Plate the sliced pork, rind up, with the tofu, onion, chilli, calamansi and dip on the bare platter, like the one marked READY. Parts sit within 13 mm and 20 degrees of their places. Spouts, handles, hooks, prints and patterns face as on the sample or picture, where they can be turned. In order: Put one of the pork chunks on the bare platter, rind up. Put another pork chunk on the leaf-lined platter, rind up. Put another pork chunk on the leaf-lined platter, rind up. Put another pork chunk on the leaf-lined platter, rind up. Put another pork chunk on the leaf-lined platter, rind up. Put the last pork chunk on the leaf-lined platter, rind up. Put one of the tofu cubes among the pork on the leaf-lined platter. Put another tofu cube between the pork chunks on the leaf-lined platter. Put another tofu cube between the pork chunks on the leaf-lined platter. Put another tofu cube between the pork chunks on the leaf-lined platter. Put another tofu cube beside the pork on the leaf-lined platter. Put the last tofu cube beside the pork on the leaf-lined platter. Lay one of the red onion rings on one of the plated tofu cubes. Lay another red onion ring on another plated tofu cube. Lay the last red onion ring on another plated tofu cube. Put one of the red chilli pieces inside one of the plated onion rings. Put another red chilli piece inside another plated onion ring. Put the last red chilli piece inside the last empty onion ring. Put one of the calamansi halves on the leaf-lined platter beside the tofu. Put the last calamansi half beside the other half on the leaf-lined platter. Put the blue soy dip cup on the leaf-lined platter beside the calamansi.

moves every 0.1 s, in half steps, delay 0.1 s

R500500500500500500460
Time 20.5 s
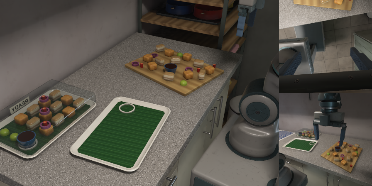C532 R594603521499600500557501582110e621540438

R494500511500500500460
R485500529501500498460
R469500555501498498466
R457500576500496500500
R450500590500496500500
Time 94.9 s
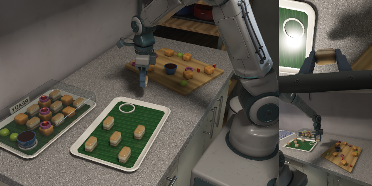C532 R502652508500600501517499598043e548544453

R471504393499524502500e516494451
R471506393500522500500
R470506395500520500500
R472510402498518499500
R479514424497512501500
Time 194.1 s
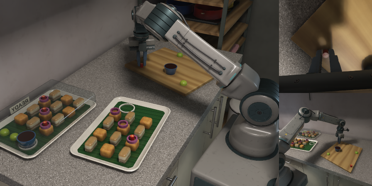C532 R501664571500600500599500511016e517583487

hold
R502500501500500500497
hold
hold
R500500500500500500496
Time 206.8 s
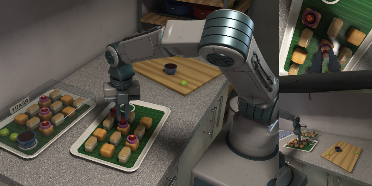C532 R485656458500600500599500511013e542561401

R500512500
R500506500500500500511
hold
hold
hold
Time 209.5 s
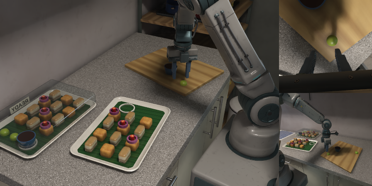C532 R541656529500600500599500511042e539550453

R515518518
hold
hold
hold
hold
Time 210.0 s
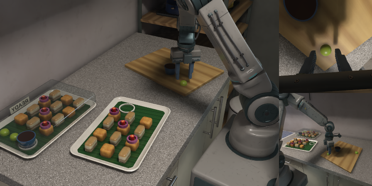C532 R544659533500600500599500511042e536552459

R501516498
R501532496500500500497
R501536498
R500524500500500500497
R500512500
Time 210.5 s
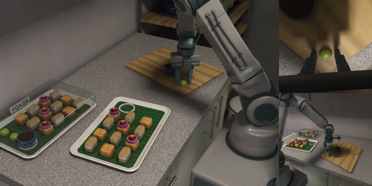C532 R544665533500600500599500511036e535554462

R500504500
hold
R500500500500500500497
R500500500
R500500500500500500497
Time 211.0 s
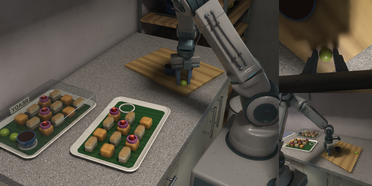C532 R544666533500600500599500511033e534554462

hold
R500500500500500500497
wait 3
R498482495
R490466486
R474456461
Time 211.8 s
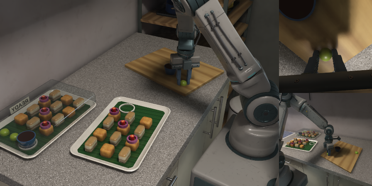C532 R544665532500600500599500511029e535554461

R458460435e522478423
R446470416e522482410
R444482409e520488411
R443492406e520492416
R443496406e519498420
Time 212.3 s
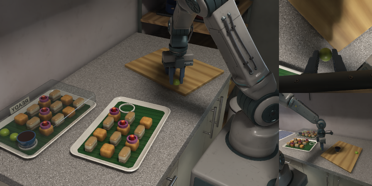C532 R533656516500600500599500511029e541549442

R441500406e518502423
R441502406e515506425
R444506409e514510428
R448508415499500502500e513514436
R458512434
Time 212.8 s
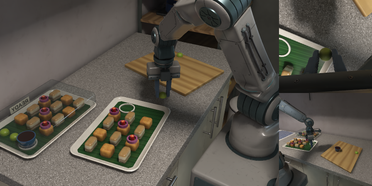C532 R518656492501600500599499511029e545550422

R472512455
R486510480
R494504493
hold
hold
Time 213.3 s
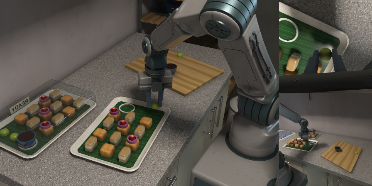C532 R512658481500600500599500511029e545552415

R499510502
R499524502
R499536502
R499540502
R500532500
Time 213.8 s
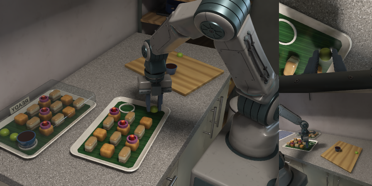C532 R511664481500600500599500511029e543553417

R500522500
R500512500
R500506500500500500512
hold
hold
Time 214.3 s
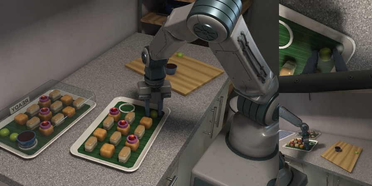C532 R511668481500600500599500511041e539554418

hold
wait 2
R501480503
R502460507e520488492
R509442527500498500500e525484503
R517438551500494500500e520480520
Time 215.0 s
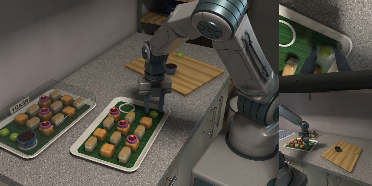C532 R512663482500600500599500511041e542553418

R524450579500490500500
R529470596500488500500
R532488604500488500500
R533496606500486500500e472502581
R533498606501486498500
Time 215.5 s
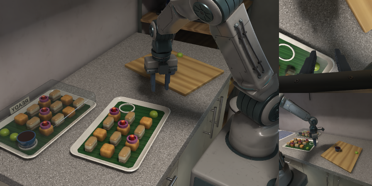C532 R519654504499600500598501520041e542549431

R531500605501486498500
R533500606500486500500
R535500607500486500500e477518585
R533500606500486500500e475524585
R531500605500486500500e480526584
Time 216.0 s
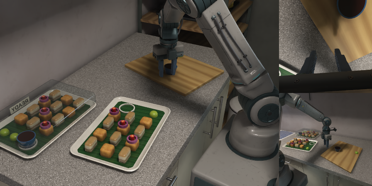C532 R527654532500600500594500533041e536552453

R533500606502486501500e487528587
R533500606502486501500e493530587
R532500604500486500500e497534588
R531500605500484500500e504538589
R533502606500484500500e507540590
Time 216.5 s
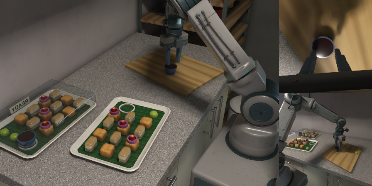C532 R536654559500600499589500545041e532560476

R533502606502486501500e512542590
R533504606502486501500
R532508604500486500500
R531512601500488500500
R529516596502492501500
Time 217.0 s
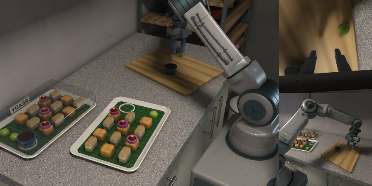C532 R544655586500600499582501557041e536572500

R522520574502494501500
R514520548
R505514521
hold
R500500500
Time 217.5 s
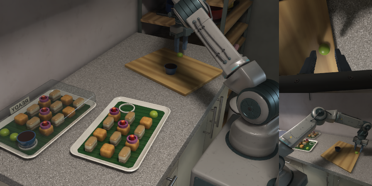C532 R549659600500600499580501560041e543582514

hold
R500502500
R497516497e490510498
R493530495500500500497
R494532498
R498524499500500500497
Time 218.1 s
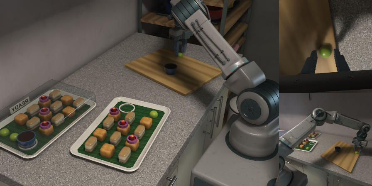C532 R548663600500600500580500559038e541584514

hold
hold
R500500500
R500500500500500500497
hold
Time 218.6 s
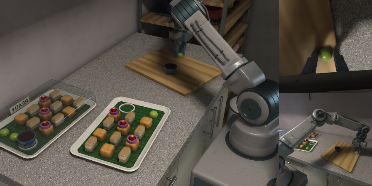C532 R548665600500600500580500559031e541585515

R500500500501500498497
hold
R500500500500500500497
hold
hold
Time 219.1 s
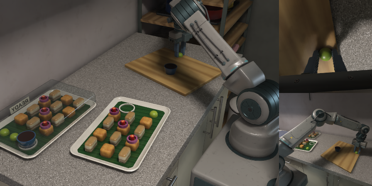C532 R548666600500600500580500559029e541585514

hold
R496482492
R492464482
R481450453
R470452425
R459462404e469436412
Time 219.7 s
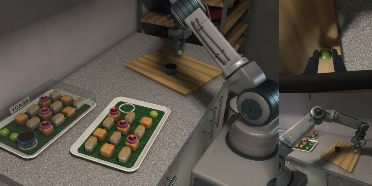C532 R546660596500600500580500559028e540580510

R457474397e468442407
R458486395e475446406
R458490395e485450407
R457496392e491456409
R456498394500500500500e495460411
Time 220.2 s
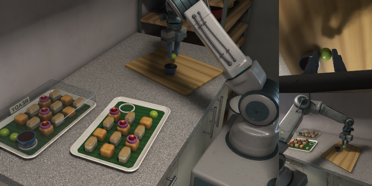C532 R535653570500600500580500559028e533565486

R456500394e500462413
R458500395e506466415
R458500393e510470416
R457500392e515472418
R456500394e518474421
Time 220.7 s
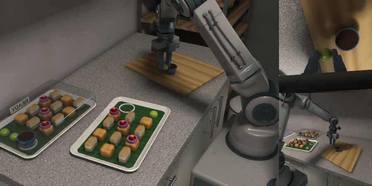C532 R524653542500600501580500559028e534555463

R456500394e521478425
R456500394e523480427
R456502394e526484431
R456504394e524488434
R458504395e524492436
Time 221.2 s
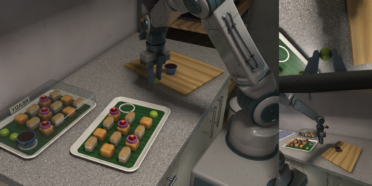C532 R512653514500600500581500559028e539549444

R457506397e522494440
R459510402e518498445
R467514422e509502459
R479516447e501504473
R490510475e500502487
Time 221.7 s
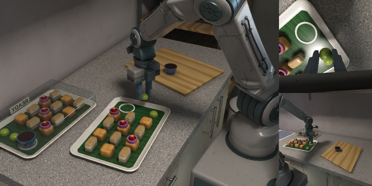C532 R502655489501600500581499559028e544548429

R496504492499500502500e501500496
hold
R499500502
hold
hold
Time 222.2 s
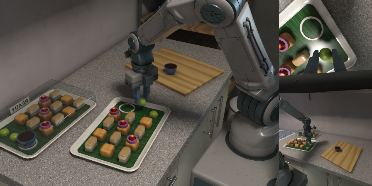C532 R501657486500600500581500559028e544549427

R499512502
R499526502
R500540500
R500546500
R500538500
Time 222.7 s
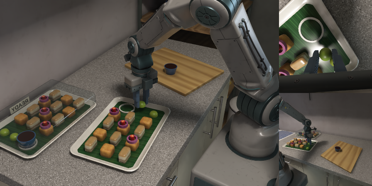C532 R500662486500600500581500559028e541550428

R500526500
R501512498
R500506500500500500512
hold
hold
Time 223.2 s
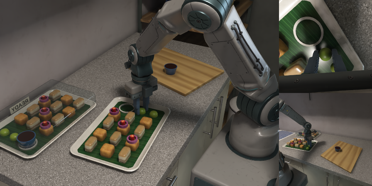C532 R500668486500600500581500559030e537553429

hold
hold
hold
R500480500
R503460503
R513444524e529480502
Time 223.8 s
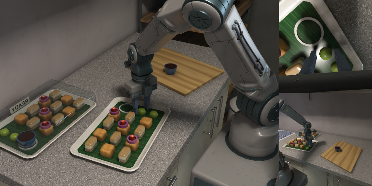C532 R500665486500600500581500559040e538552429

R523442547500500500530
R532454574
R541472592
R544486599e484502554
R544492599e477508556
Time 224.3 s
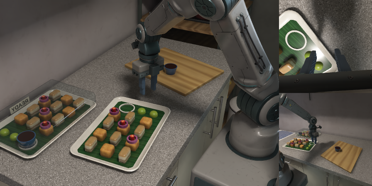C532 R508654502500600500581500559040e543548435

R544496599e476512559
R544498599e478514566
R546500600e477518568
R544500599
R544500601
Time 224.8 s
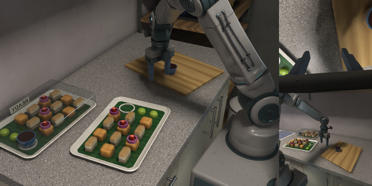C532 R519654528500600500580500559070e537551452

R544502599
R545502598
R541504592e486532574
R532506574
R523508549501500498500
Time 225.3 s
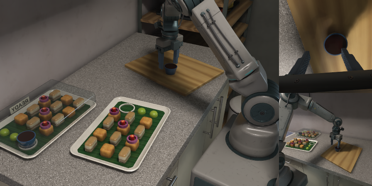C532 R530654553500600500580500559070e534557471

R513504524
R504502508500500500500
hold
hold
R501518498
